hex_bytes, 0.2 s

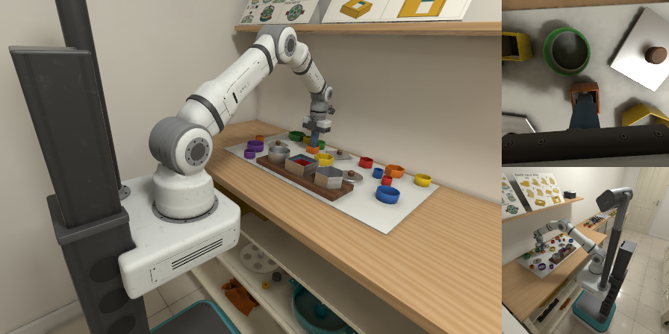R 290 396 1071, 0 100 0, 68 0 -73, 0. Base. Camera 433, 2 43 90, 100 -4 0

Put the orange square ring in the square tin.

8028008178007FD80AD3C800800800
